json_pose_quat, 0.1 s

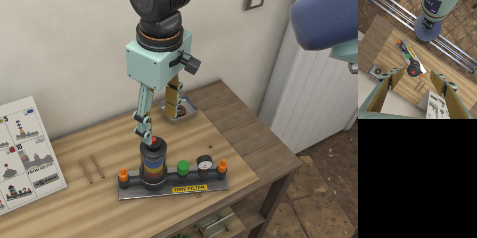R 540 155 1173, 0 0 -100, -45 90 0, 95. Base. Camera 42 434 1805, 56 -38 -73, -51 -86 5
{"arm": {"position": [0.540, 0.155, 1.173], "rotation": [0.001, 0.229, -0.973, 0.000], "gripper": 0.095}, "base": [0.000, 0.000, 0.000]}

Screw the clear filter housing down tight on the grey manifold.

{"done": true}
